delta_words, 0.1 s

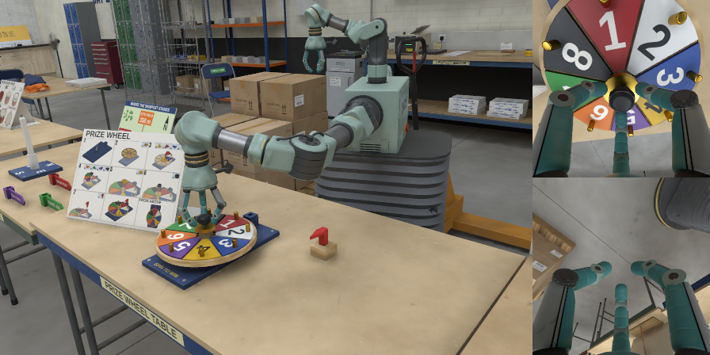R 214 274 2115, 0 100 0, -52 0 -85, 30, tips 0 -23 147, 20 12 147, -20 12 147. L -194 499 1059, 0 100 0, 92 0 -39, 43, tips 0 29 146, 25 -15 147, -26 -15 147. Base. Camera 1404, -2 35 94, 100 6 0

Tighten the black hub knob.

R right 0 tipaway 0 open 1t500500500i500500500m500500500 L up 1 near 1 ccw 30 open 1t500500500i500500500m500500500 B500500500
